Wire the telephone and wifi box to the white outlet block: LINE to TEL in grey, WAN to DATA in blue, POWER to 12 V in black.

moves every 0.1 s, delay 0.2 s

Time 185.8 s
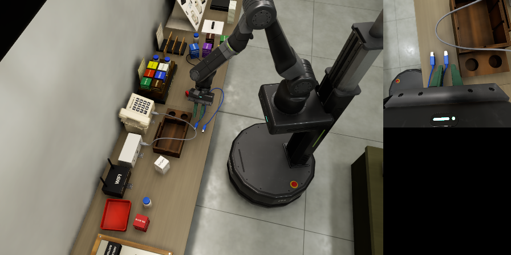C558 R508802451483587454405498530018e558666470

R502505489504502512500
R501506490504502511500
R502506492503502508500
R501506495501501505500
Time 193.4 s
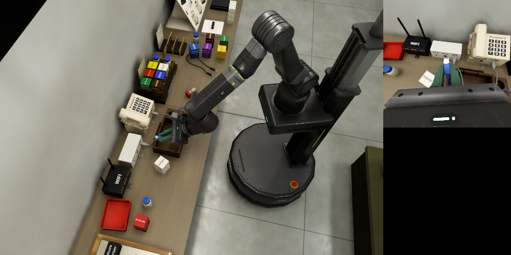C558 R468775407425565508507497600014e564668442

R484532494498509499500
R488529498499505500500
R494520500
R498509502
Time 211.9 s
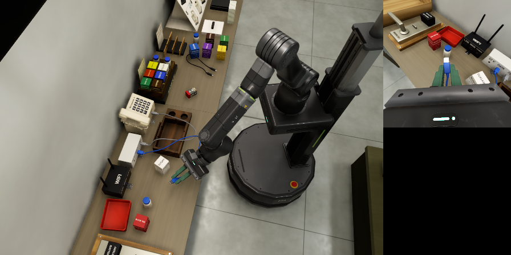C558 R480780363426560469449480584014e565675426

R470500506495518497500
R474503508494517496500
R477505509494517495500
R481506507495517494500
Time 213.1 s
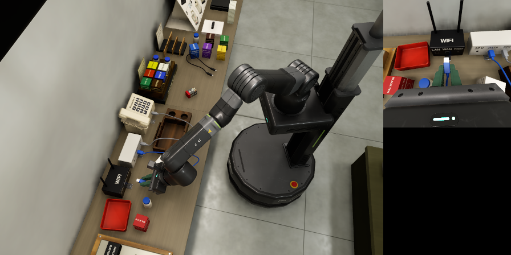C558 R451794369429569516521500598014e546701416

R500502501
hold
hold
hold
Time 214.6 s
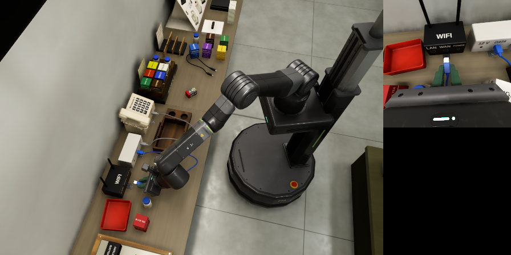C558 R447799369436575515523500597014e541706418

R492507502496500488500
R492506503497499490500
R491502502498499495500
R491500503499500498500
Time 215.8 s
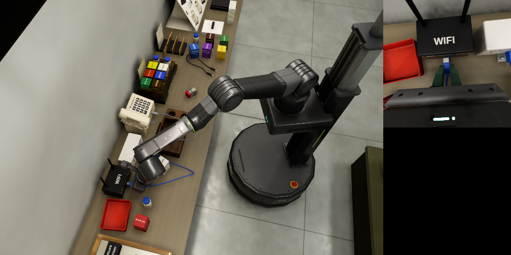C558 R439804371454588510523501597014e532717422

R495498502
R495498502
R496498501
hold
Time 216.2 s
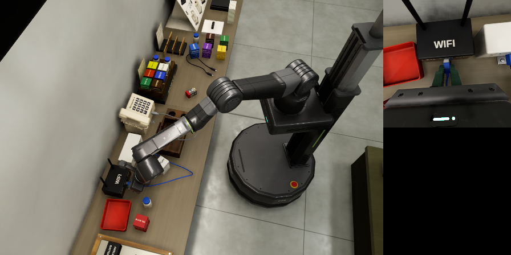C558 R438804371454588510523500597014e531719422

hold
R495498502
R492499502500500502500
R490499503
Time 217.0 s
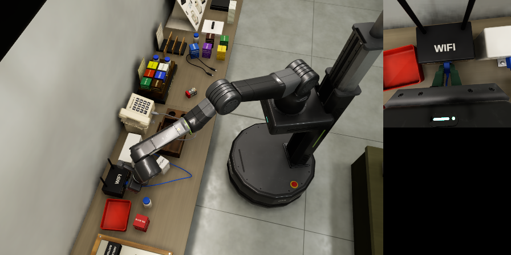C558 R436804371454588511523500597014e530722422

R495499501499499502500
R497499501
R500499501499499501500
R502499501
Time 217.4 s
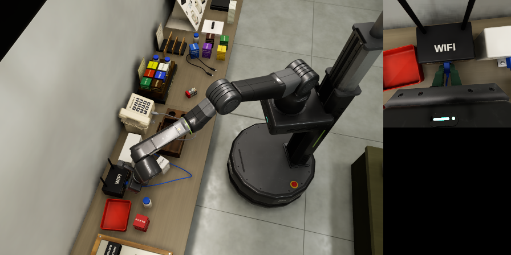C558 R436804371454588511523500597014e530721422

R502499501500500500500
hold
hold
R501499501500500500510
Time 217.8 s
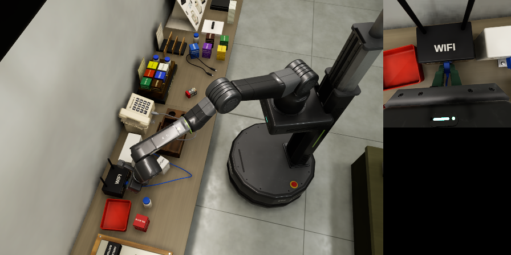C558 R436804371454588510523500597014e530720422

hold
hold
hold
hold
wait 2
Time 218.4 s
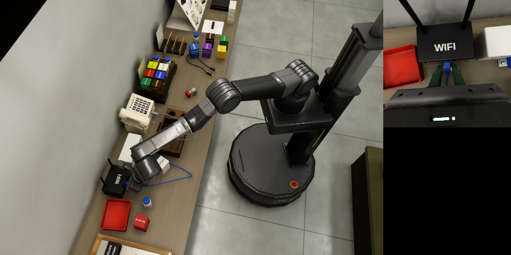C558 R437804371454588511523500597024e531720422

R505489501499499501500
R510478501500498502500
R515466502501496505500
R518462503503494507494
R518462507506491509500
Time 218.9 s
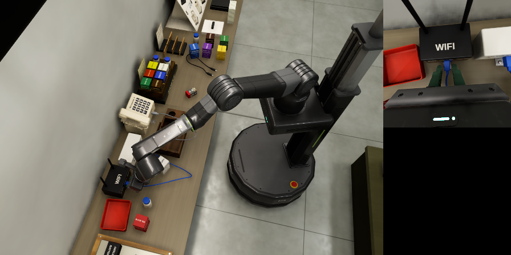C558 R439798371452587510521501598024e535710423

R517467511508489510500
R516472515508488510500
R517476517509487510500
R518479519509486510500
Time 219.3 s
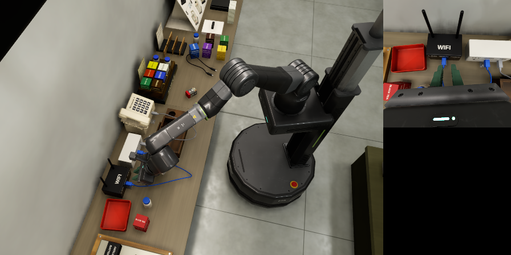C558 R447783374439578509507494600018e545691426

R518480520509486509500
R518481522509486508500
R517484524508486508500
R516486526508486508500
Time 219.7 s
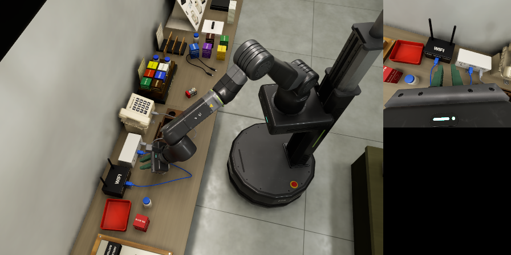C558 R454774382426568504487480597018e555678432

R516488528508485507500
R517490532507484505500
R517491537506484504500
R519494542503486502500
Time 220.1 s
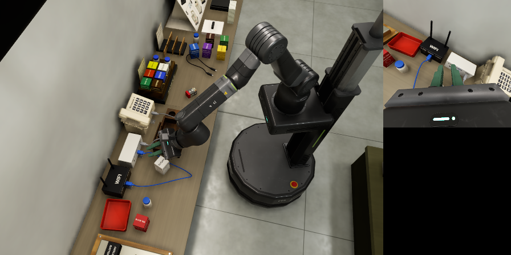C558 R461769394420559494469466589018e564668441

R519497542499489500500
R513498531497494499500
R507499518498497499500
R505500510499499500500
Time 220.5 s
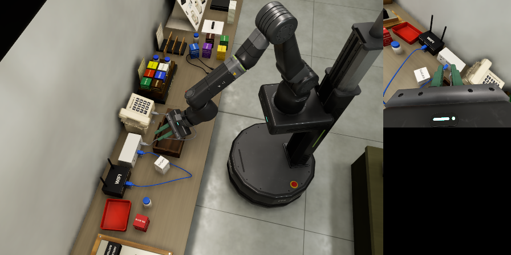C558 R469767411421557480453463580018e570661453

R504500509498499500500
R504500510
R504500511499499499500
R505500510498499499500
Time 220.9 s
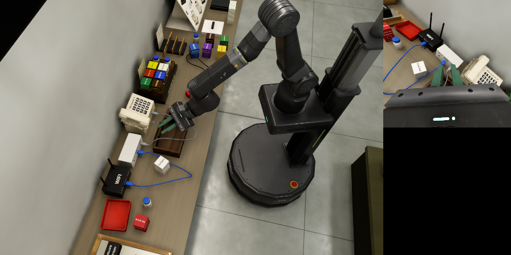C558 R470767416421557476451466580018e571660456

R505501510498499500500
R506502510499498500500e504498502
R505500512498498500500e506497499
R507498521496498499500e505496511
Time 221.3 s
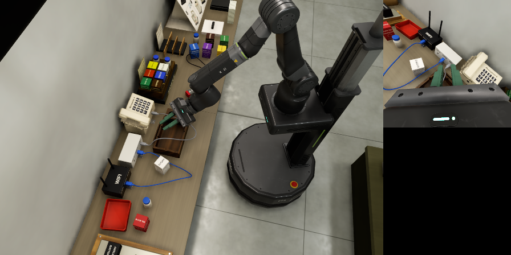C558 R472768420422557474449468580018e572659459

R510499531495497499500
R512500539495495500500
R514500543497492501500
R515501544499488503500
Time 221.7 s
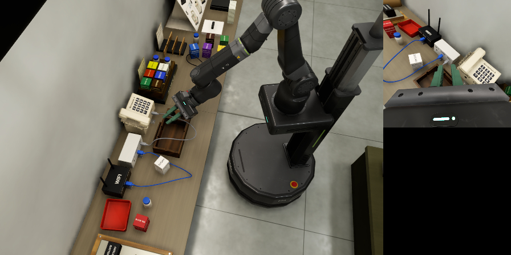C558 R476768431424556467445473579018e573657466

R515502540503485503500
R514503535506483503500
R513502531507483502500
R512502530507483501500
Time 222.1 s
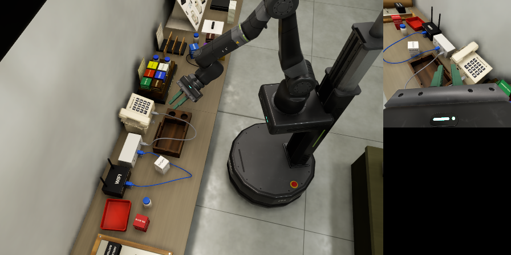C558 R482768449430554453432470567018e574657476

R512502529507483501500
R513503529507483500500
R512502529508483499500
R512502529508483499500
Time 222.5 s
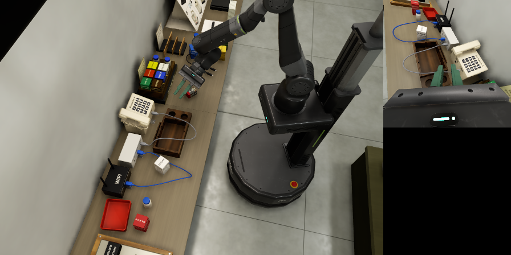C558 R487769462443558442418463543018e573658483

R513502528508483499500
R513503528508483498500
R513503528507483498500
R512502529507483497500
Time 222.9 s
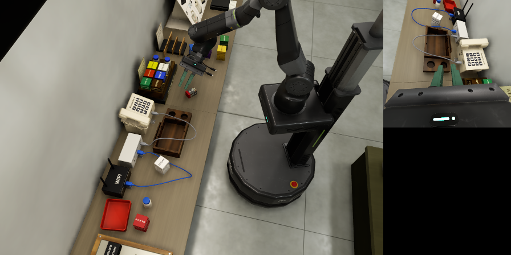C558 R493771475460567437409461516018e571659488

R513502529508483497500
R513503528508484497500
R512502525507485497500
R510502522506487497500
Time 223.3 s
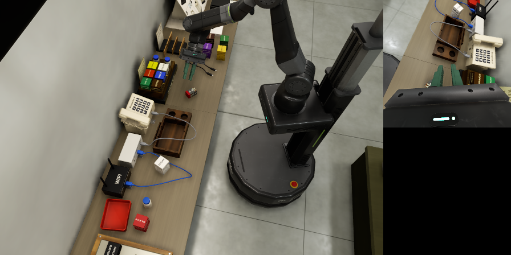C558 R498772488480575437407464488018e568662493

R508501516505490498500
R505500510503494499500
R503500504
hold
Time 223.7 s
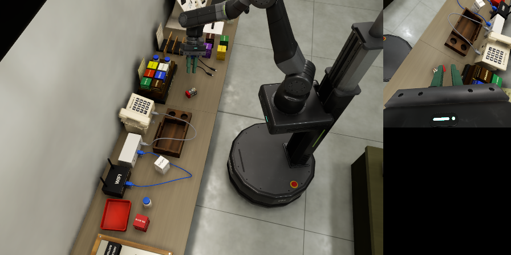C558 R501773497493580441410470469018e565663495

R501499499500500500500
hold
hold
hold
hold
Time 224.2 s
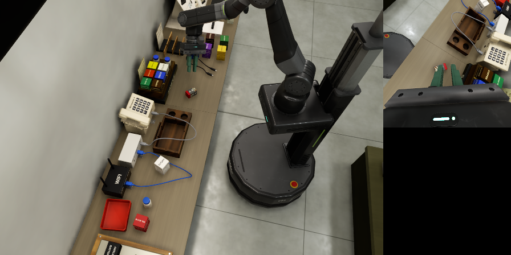C558 R502773498494580441410470468018e565664495

R501500497
hold
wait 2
R504500505502496499500
R507500512503493498500
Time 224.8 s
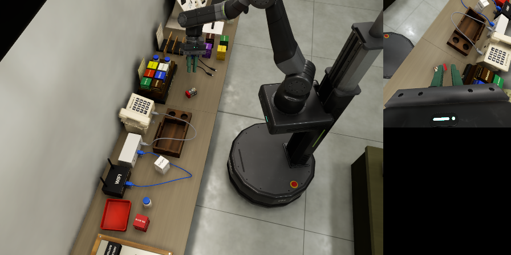C558 R502773497494580441410470468018e565664495

R509501520505489498500
R511501525506486497500
R513502529507484496500
R513502531507483495500
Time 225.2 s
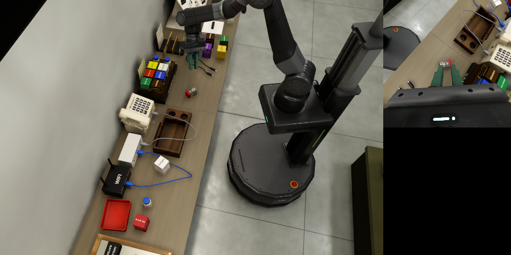C558 R505774505506584446415476452018e563665497

R514502531507483495500
R514504531507483495500
R515507531507483494500
R516512529506484493500
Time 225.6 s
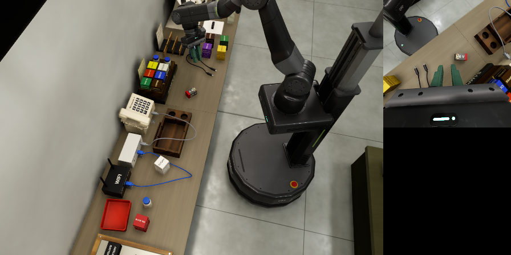C558 R511775519525588459429488430018e558669500

R516524525505484493500
R515535520504486494500
R513541510502490496500
R510542502501495499500
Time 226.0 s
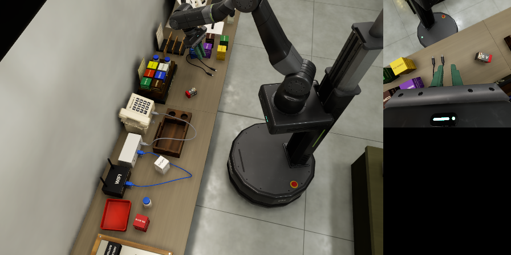C558 R517785531541587473447499415018e551676503

R507533498500498500500
R505522497500499500500
R503511497
hold
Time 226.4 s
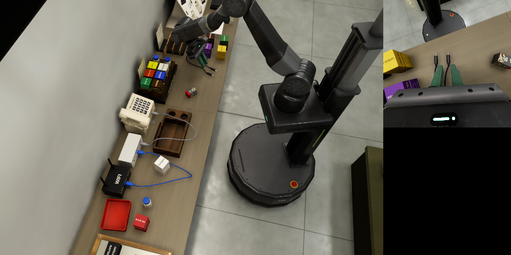C558 R520800531544586475451500413018e545683506

hold
hold
R507503496
R512508492500501500500
R514511490
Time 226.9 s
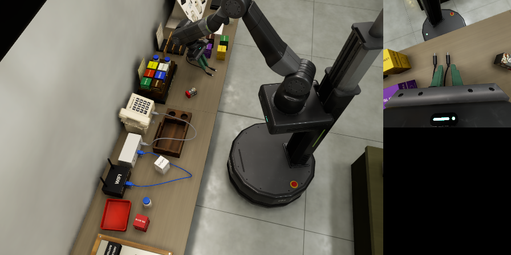C558 R520801531544586476451500413018e545683506

R513512490500502500500
R508512493
R503510497
R502506499
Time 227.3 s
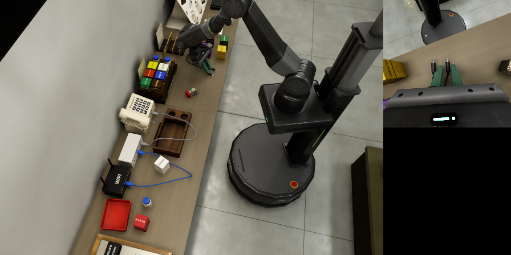C558 R526806527544586475449500414018e544683505

hold
hold
R500499499501500501497
R500499499501500500496
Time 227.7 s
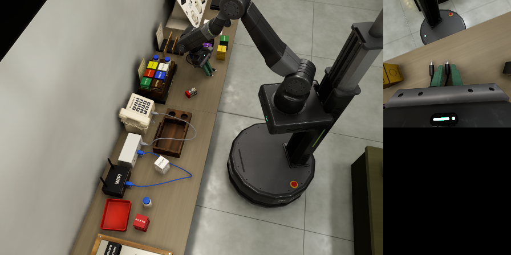C558 R526809527544586475449500414018e544684506

R501499499500500500500
hold
R501499500500500500497
hold
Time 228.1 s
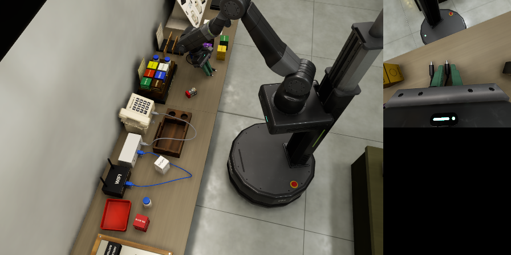C558 R526809527543586475449500414014e544684506

hold
R501501499
R501503499
R501504499
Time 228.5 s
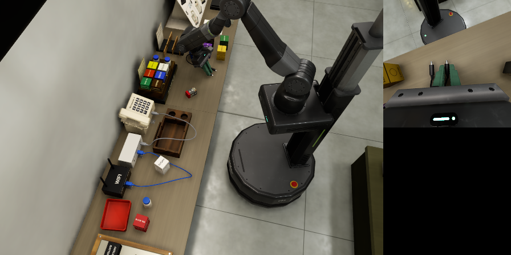C558 R526809527544586475449501414011e544684506

R501505498
hold
hold
R501501499500500501494
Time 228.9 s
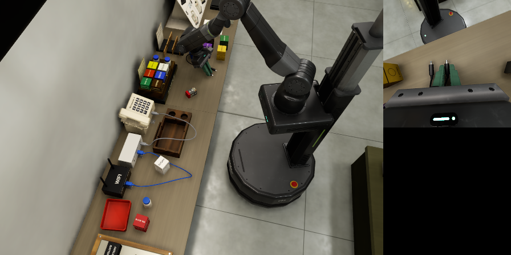C558 R526810527544586475449501414012e543685506

R501500499500500501494
R501500499500500500494
hold
hold
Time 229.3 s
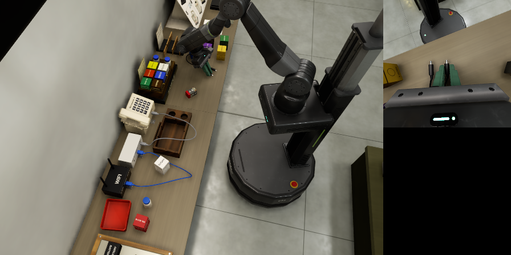C558 R526810527543586475449500414011e543685506

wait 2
R501491499500499500500
R501480499500498500500
R502468500501495500500
R503460500501492499500
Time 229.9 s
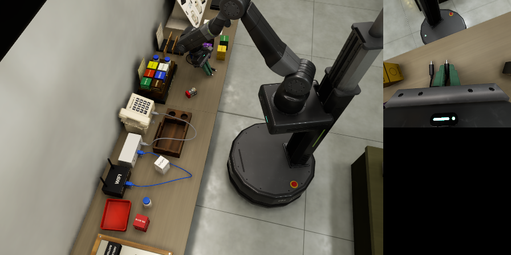C558 R526806527544586476451500413010e545682505

R502454500502489499500
R502451500502486499500
R502450500503484498500
R502450501503483498500
